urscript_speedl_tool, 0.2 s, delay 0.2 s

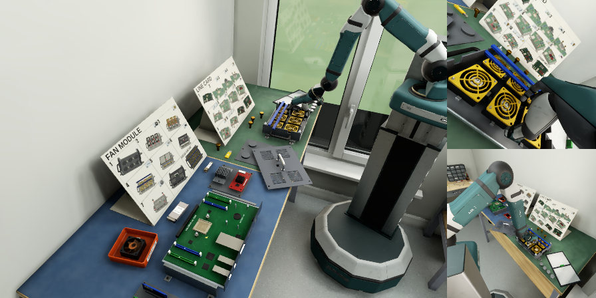R 373 795 1283, 0 100 3, -89 -1 46, 41, tips 15 8 124, 15 85 125, 7 44 73. Base. Camera 832, 0 62 79, 100 0 0

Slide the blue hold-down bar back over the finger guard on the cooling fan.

speedl(in_tool([-0.005, 0.000, -0.101, 0.00, 0.00, 0.00]), a=5)
rq_move(144)
set_thumb([0.000, 0.000, 0.000])
set_index([0.000, 0.000, 0.000])
set_middle([0.000, 0.000, 0.000])
set_base([0.000, 0.000, 0.00])
